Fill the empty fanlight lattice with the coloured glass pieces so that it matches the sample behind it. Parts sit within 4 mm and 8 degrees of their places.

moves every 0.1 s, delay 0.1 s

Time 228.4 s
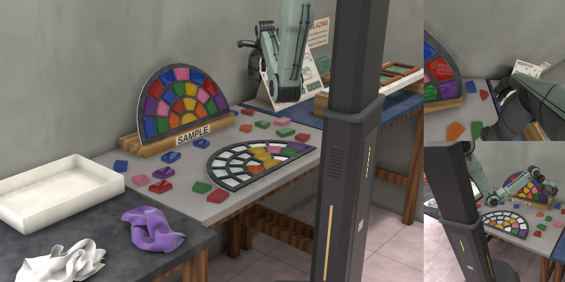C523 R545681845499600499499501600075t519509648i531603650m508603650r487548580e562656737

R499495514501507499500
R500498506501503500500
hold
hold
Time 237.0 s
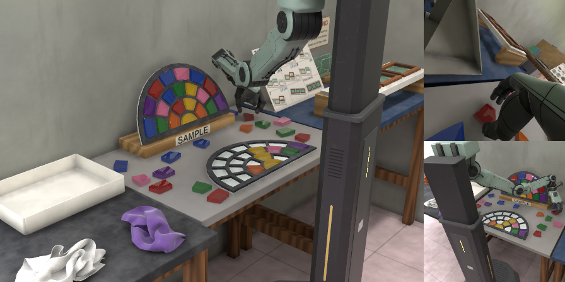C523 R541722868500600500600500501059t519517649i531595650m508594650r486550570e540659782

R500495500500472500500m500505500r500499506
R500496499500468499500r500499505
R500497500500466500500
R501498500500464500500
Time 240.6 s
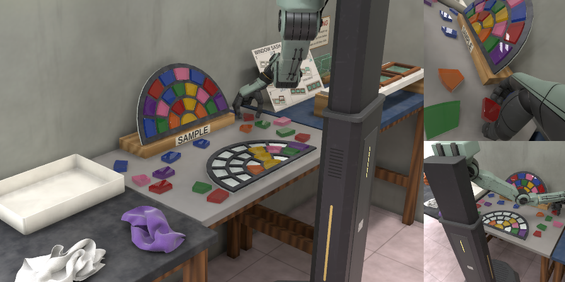C523 R542729867500600500400500504054t519520649i531593650m508592650r487549580e569660786

R500500500t500508500i500494500m500495500
Rt500498500i500498500m500499500
R500500500t500504499i499497499m500498499r500500499
R500498500t501509498i499494498m500495498r500500496
R500494500t501514497i499493498m500494498
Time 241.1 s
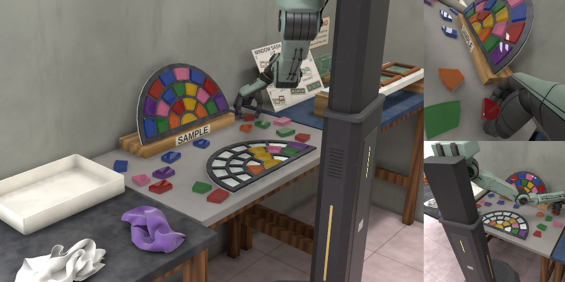C523 R542729867500600500400500504045t519523649i531587650m508587650r487549580e569660786

R500485500m500494498r500500496
R500478498t501514497i500492499m500493498r500500497
R502478491t501514498r500500497
R504481482r500501497
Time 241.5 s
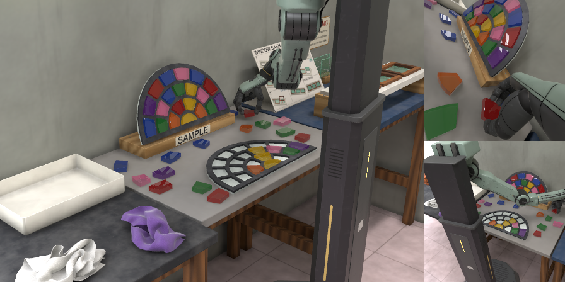C523 R542723867500600500400500504042t519525648i531586650m508586650r487549575e569661785

R503487473499501500500r500501497
R501491468499502500500
R497493465499502500500r500501497
R486494460499502500500
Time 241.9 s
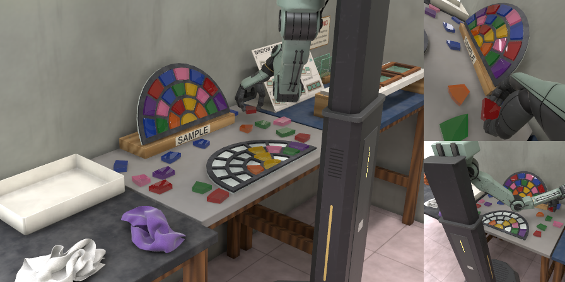C523 R543717857500600500400500506042t519524649i531585650m508586650r487550571e570672775

R476496457499503500500
R472498463499503500500r500501498
R472500473499502501500
R477501484499501501500
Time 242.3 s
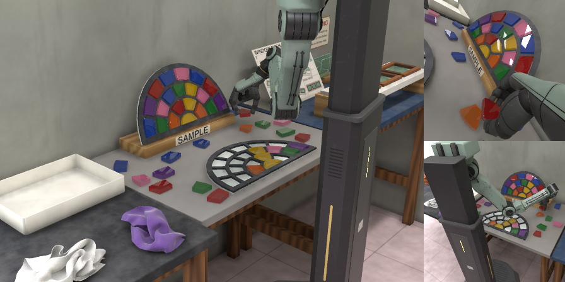C523 R534715840501600501401501510042t519524649i531585650m508586650r486551568e566683759

R485500492
R493500497
hold
R500499499
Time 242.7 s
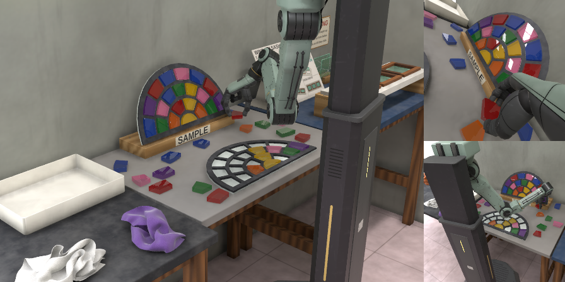C523 R527715835500600500401500512042t519524649i531585650m508586650r486551567e563685756

hold
R500500500
B496500500
B489500500
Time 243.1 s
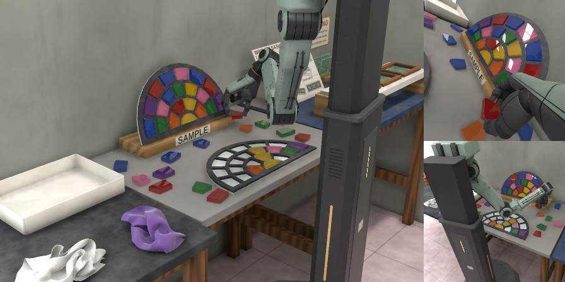C523 R527715835500600500401500511042t519524649i531585650m508586650r486551567e563685756

B481500500
B472500500
B464500500
B458500500
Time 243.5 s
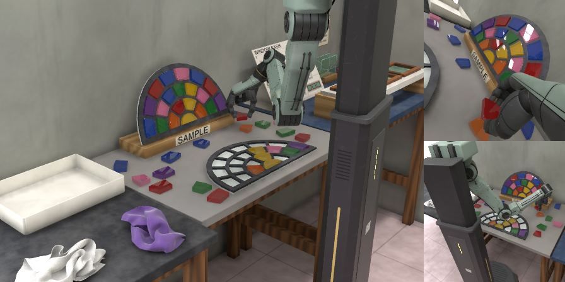C523 R535715830500600500401500511042t519524649i531585650m508586650r486551567e574685749

B452500500
B447500500
B444500500
B441500500
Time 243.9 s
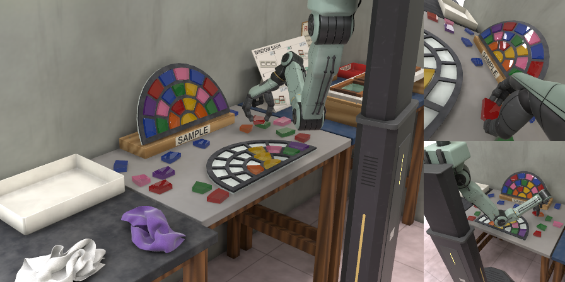C523 R554715818500600500401500511042t519524649i531585650m508586650r486551567e593685737

B439500500
B439500500
Rt502514498 B440500500
B443500500
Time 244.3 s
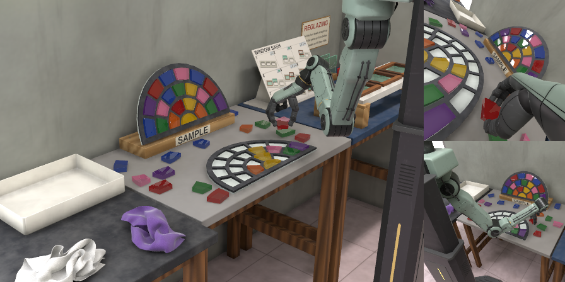C523 R574715806500600500401500511042t519524649i531585650m508586650r486551567e611685727

B446500500
B451500500
B456500500
B463500500
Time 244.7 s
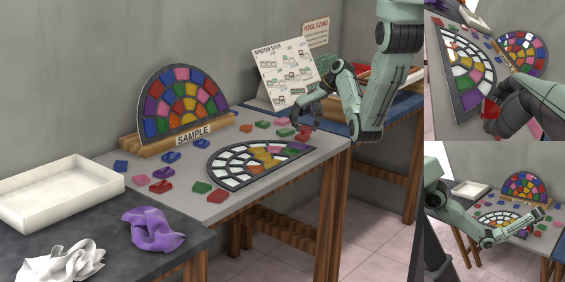C523 R597715792500600500401500511042t520524649i531585650m508586650r486551567e635685711

B470500500
B478500500
B486500500
hold
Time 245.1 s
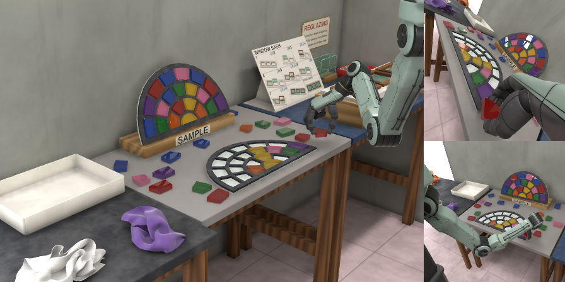C523 R607715786500600500401500511042t520524649i531585650m508586650r486551567e643685707

hold
hold
hold
hold
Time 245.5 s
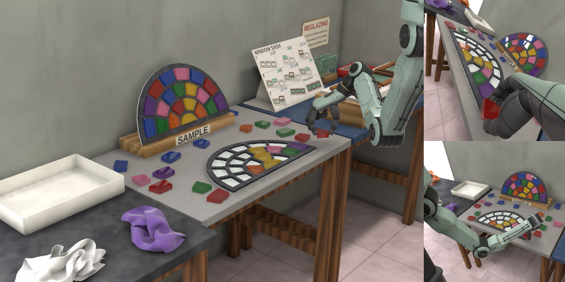C523 R607715786500600500401500511042t520524649i531585650m508586650r486551567e644685706

R494499495500501500500
R485499490
R474499484500502501500
R466498478500504501500
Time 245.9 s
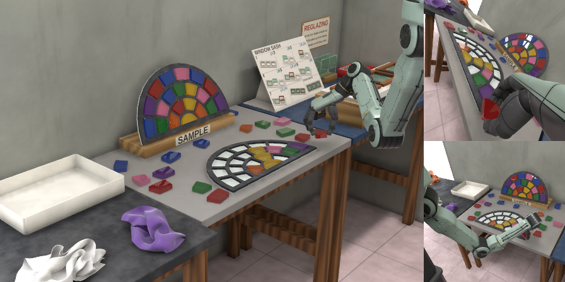C523 R604715784500600500401500512042t520524649i531585650m508586650r486551567e643686704

R458498472501505501500
R452499468501505501500
R448499466500505501500
R448500466500505502500
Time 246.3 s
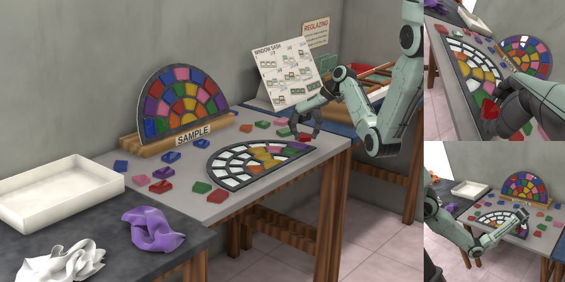C523 R586714772499600501402499519042t520524649i531585650m508586650r486551567e638689694

R448501466500505502500
R449502466500505502500
R449503466500505502500
R450505467501505502500
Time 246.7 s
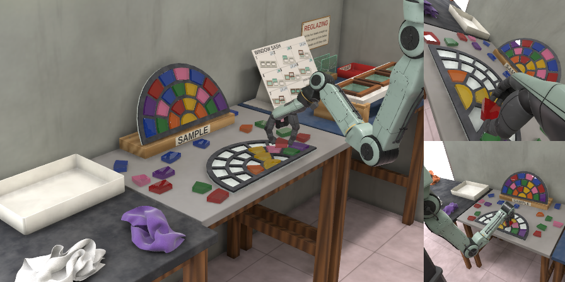C523 R562715758498600501404498527042t520524649i531585650m508586650r486551567e633692685

R458507473501504502500
R468509479500503502500
R479510486
R488510492500501501500
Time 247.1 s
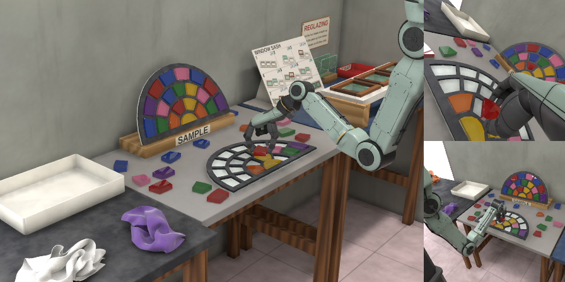C523 R543718746496600502406496533042t520524649i531585650m508586650r486551567e629693680

R495507497
R499504499500500501500
hold
hold
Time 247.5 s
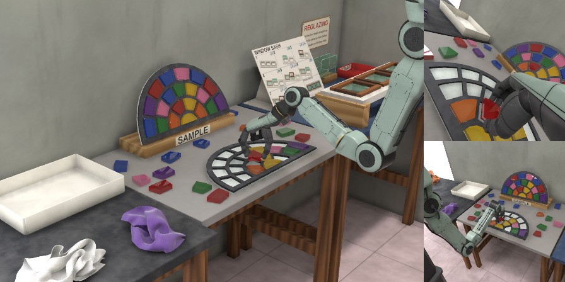C523 R540721744495600502406495534042t520524649i531585650m508586650r486551567e629693678

hold
R497502502499499500500
R495504503
R496506503
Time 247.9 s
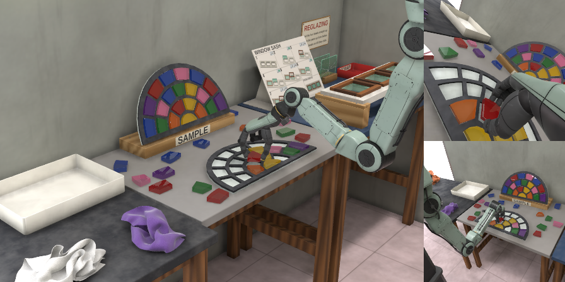C523 R539722744495600501406495533042t520524649i531585650m508586650r486551567e628692679

R499509500
R500507499
R500505499
R501503500499500498500
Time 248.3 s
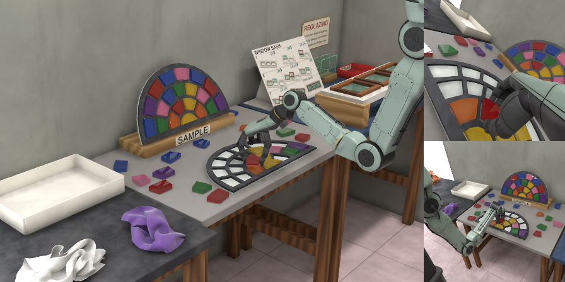C523 R538725745495600501406495533042t520524649i531585650m508586650r486551567e628693679

R502501500498500497500
R502500500499500498500
hold
hold
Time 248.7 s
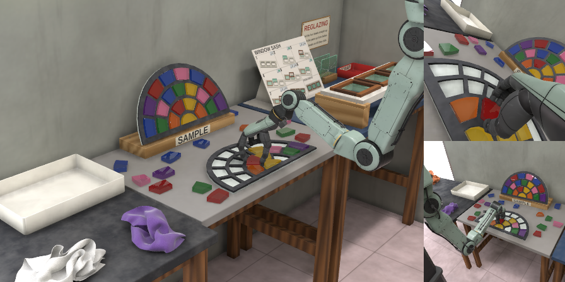C523 R539726744498600499406498533042t520525649i531586650m508586650r486551567e627692680

R501501499t501510498i499494499m500495499
Rt500503500i500498500m500498500
R501502500t500499500i500501500m500501500
R501501500
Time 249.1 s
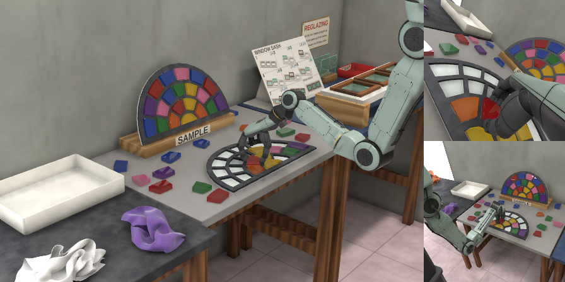C523 R539726744498600499406498533043t520525649i531587651m508587650r486551567e627692680

R502497500t500498500m500500499
R502491500i500500499m500500499
R501485500t500496500i500502500m500502500
R499482499500501500500t500493500i500507500m500506500r500499503
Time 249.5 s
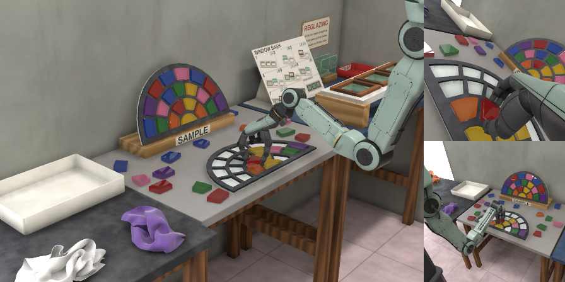C523 R539723744498600499406499533046t520523649i531588650m508588649r486551567e627692680

R495480495500505500500t500491500i499510500m500509500r500499506
R490478490500510500500t500490500i499510500m500511500r500499507
R483480482500517499500t500492500i500509500m500509500r500499507
R476484476500524499500m500506500r500499506
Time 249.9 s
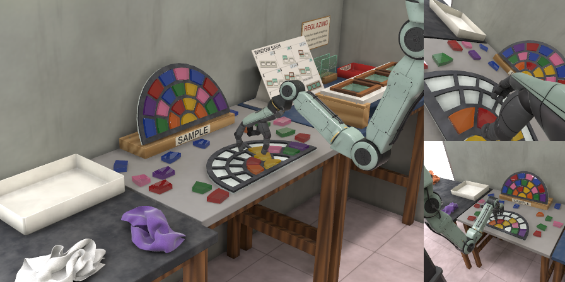C523 R536714741498600499410498544067t520513649i531599650m508599650r487550574e625692680

R474489473500527500500i500503500r500499505
R473492472500528500500r500499503
R473495472500529500500
R472497472500529499500
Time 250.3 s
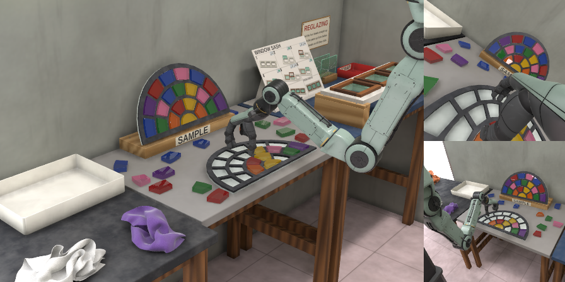C523 R523709728498600500441499580075t520509649i531603650m508603650r487549580e616690674

R472499471500529499500
R471500470500530500500
R471502470500530500500
R471504471500529499500
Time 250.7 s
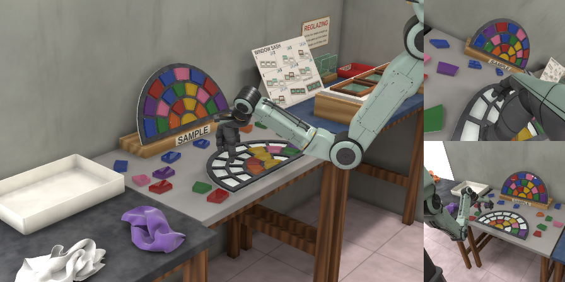C523 R512709717499600500477499597075t520509649i531603650m508603650r487548580e604686670

R473505473499528499500
R477506477499524500500
R480507480500521500500
R482507481500520500500
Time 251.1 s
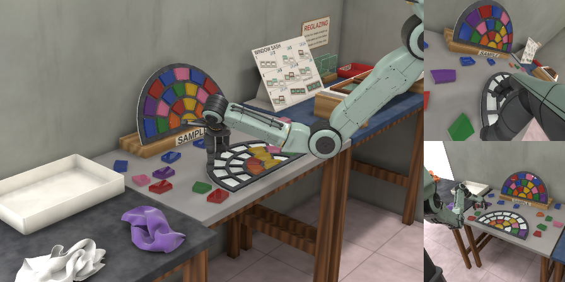C523 R500712706500600500518500598075t520509649i531603650m508603650r487548580e585675666

R484508483499517500500
R485511485499515500500
R488512488500513500500
R492512491500509500500
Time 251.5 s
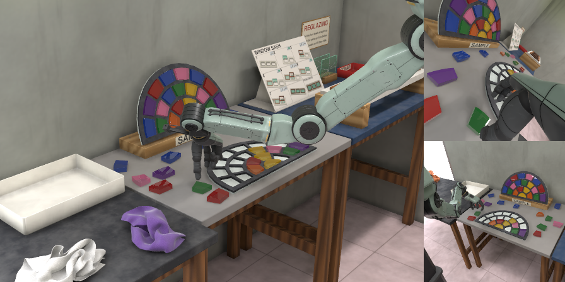C523 R493717699500600500543500590075t520509649i531603650m508603650r487548580e571662664

R496511495499505501500
R498507498
R499504500
R499501500500500500500
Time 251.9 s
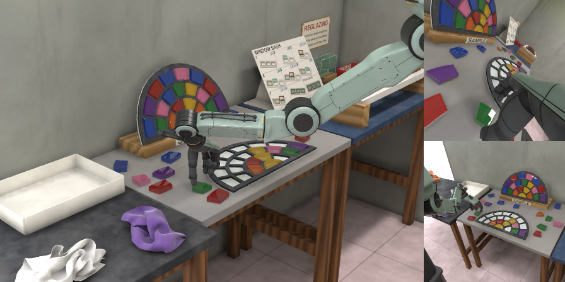C523 R492721697500600500549500587075t520509649i531603650m508603650r487548580e566656663

R500500500
hold
hold
R499511500t499503500i500498500m500497500
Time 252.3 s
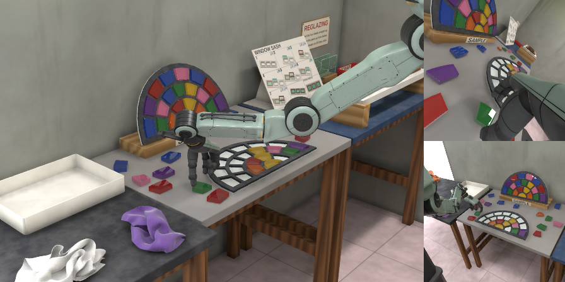C523 R491721697500600500549500587075t520509649i531603650m508603650r487548580e566656663

R499522499t499506500i500495500m500494500
R499520499t500509500i500491500m500491500
R500512500t500511500i500490500m500489500
R500504500t500510500i500489500m500489500
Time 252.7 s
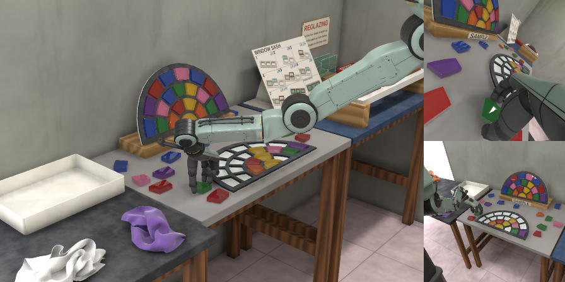C523 R491728696500600500549500587061t520516649i531596650m508595650r487548580e564653663

Rt500510500i500489500m500489500
Rt500508500i500494500m500495500
Rt500499500i500498500m500499500
Rt500504499i500497499m500498499r500500499
R500497500t501510498i499495499m499495498r500500496
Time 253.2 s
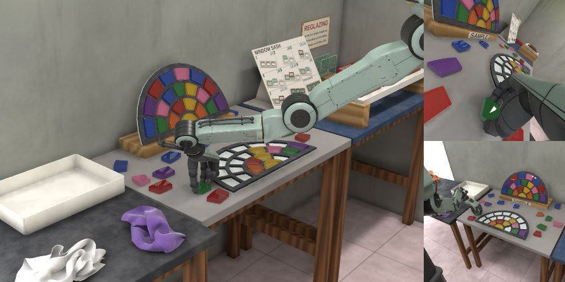C523 R491729696500600500549500587045t519523649i531587651m509587650r487548580e564653663

R500493500t501514497i499493498m499493498
R500486501r500500496
R501480502500499500500t501515497i499492498m500492498r500500497
R504477506500496500500r500500497
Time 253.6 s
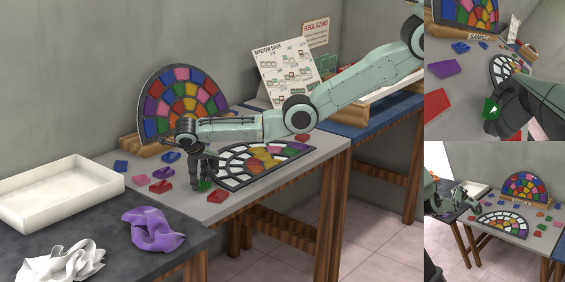C523 R491724697500600500549500587043t520524649i531586650m508586650r487549575e566655663

R508477512500493499500r500500497
R511481519500489499500i500492499r500501497
R514486525500486500500
R516490528501485500500r500501497
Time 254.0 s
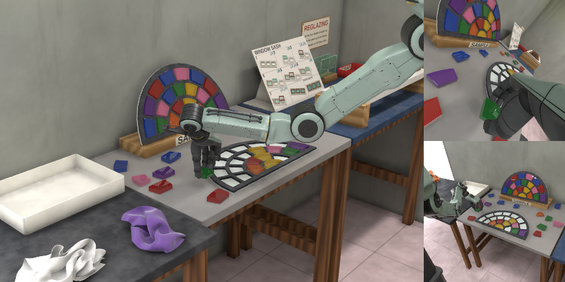C523 R494716701500600500539500592043t520524649i531586650m508586650r487549572e572663665

R519491531501482500500
R522492535501479500500
R524494540502477500500r500501498
R526496545502475500500
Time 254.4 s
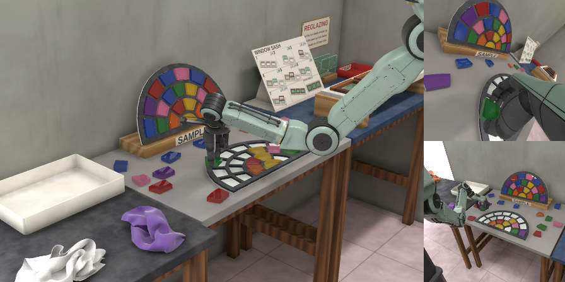C523 R502712715500600501512500599043t520524649i531586650m508586650r487550569e586675669

R529498549501472500500
R530501549501471500500
R530503548502472501500
R528506546502473501500
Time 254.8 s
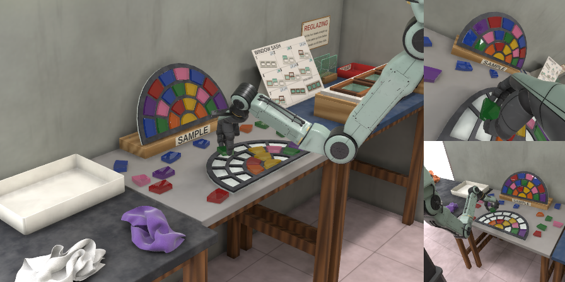C523 R515711736500600502470498595043t520524649i531586650m508586650r487551567e603685677

R526509544501474501500
R523512539501478501500
R519514533501482501500
R514516522501487501500
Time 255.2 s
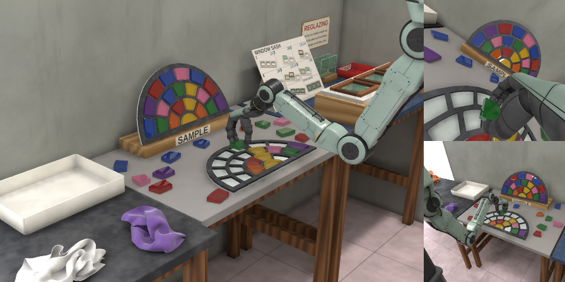C523 R528715757497600503434496575043t520524649i531586650m508586650r487551567e617688685

R508515513500492501500
R504511506
R501506502
R500503500
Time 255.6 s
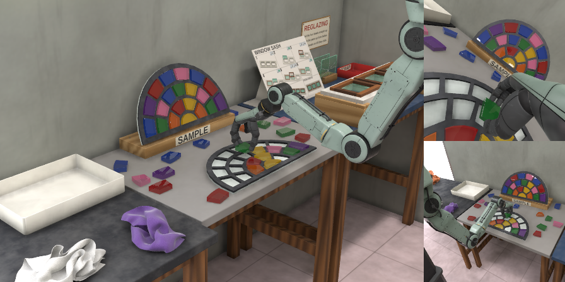C523 R531721762496600503426495567043t520524649i531586650m508586650r487551567e619688686

hold
hold
R499506500501500499500
R498512500
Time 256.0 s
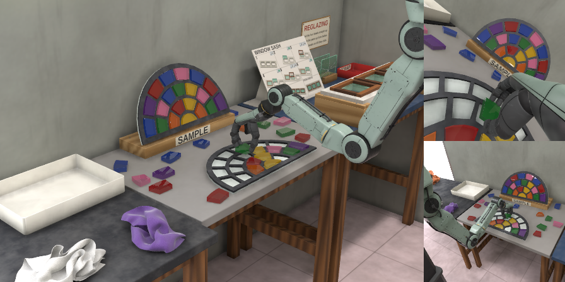C523 R531721762496600503426495568043t520524649i531586650m508586650r487551567e619688686

R499511500
R500506500
R501502499499499499500
R502501499498499498500
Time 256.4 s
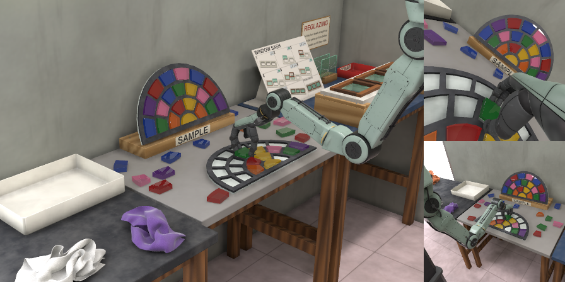C523 R531726762497600504426495567042t520524649i531586650m508586650r487551567e619689685

R501501499498500498500
R500499500
hold
hold
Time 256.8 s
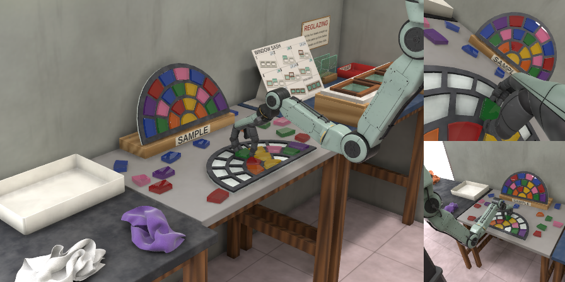C523 R531726762499600501426498567043t520524649i531586650m508586650r487551567e618688686

R500501500t500511499i499494499m500495499r500501500
Rt500504500i500498500m500498500
Rt500499500i500501500m500501500r500499500
Rr500499500
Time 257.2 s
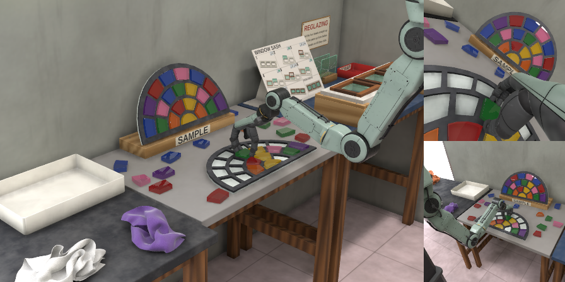C523 R531726762499600501426498567044t519523649i531586650m508586650r487552567e618688686

R501496499t500499500i500501500
R501490499t500499500i500501500m500501500
R501485500t500497500i500503500m500503500
R501482501t500494500i500507500m500507500r500499504
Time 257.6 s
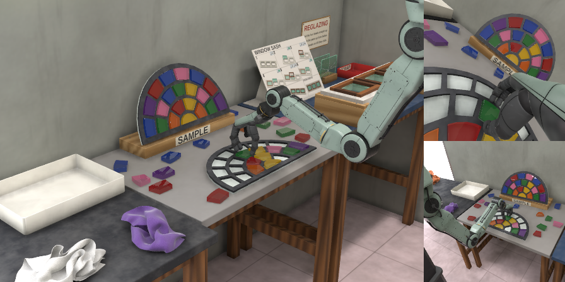C523 R531722762499600502426498567048t519522649i531588650m508588650r487550567e618688687

R508483506500499500500t500491500i500510500m500510500r500499506
R517484513500498500500t500490500i500511500m500511500r500498509
R528487522499496500500t500489500i499511500m500511500r500499507
R537491529499495499500t500489500i499511500m500511500r500499506
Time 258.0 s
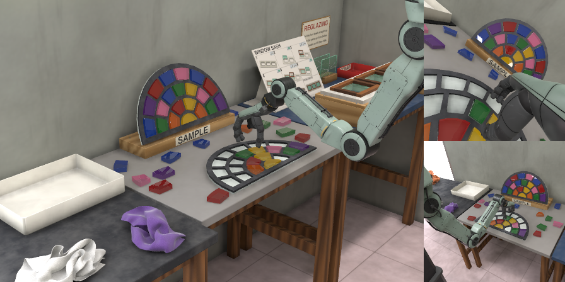C523 R537716765499600502424498565068t519512649i531600650m508599650r487548575e619688688

R544494533500494499500t500488500i500511500m500511500r500500503
R547495535500494500500t500488500i500511500m500511500
R548497536499494500500t500490500i500510500m500510500
R548499536499494499500
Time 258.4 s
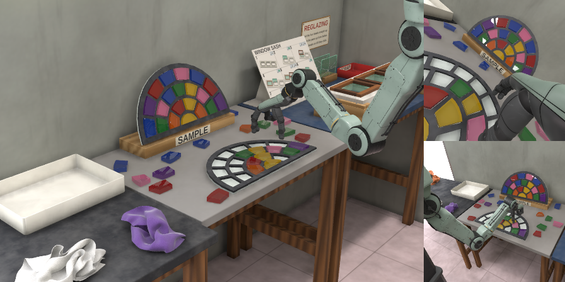C523 R557713780499600501419498558098t519497649i531614650m508613650r487548579e625687695

R549500536500494499500
R548500537500494500500
R548501536500494499500
R548500536500494499500
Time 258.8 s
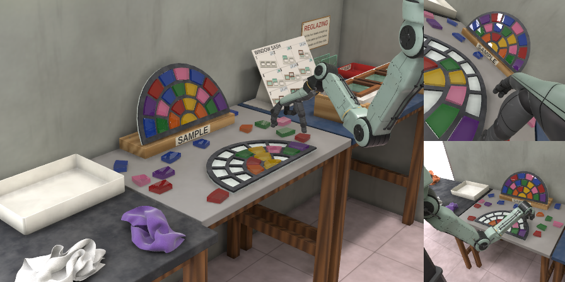C523 R579714796499600501413499550106t519493649i531619650m508618650r487548579e632684705

R548501536500494499500
R547502536500494499500
R540502530500495500500
R531501523500496500500
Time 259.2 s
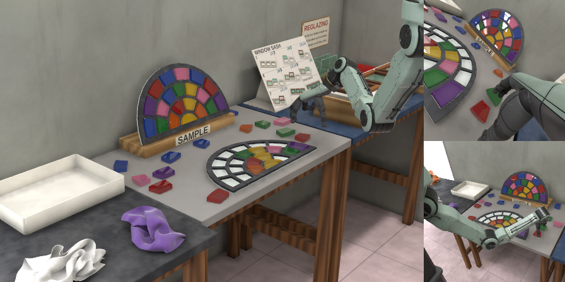C523 R600714811500600500409500541106t519493649i531619650m508618650r487548579e639677718

R521500515
R512499509500499499500
R505500504
hold
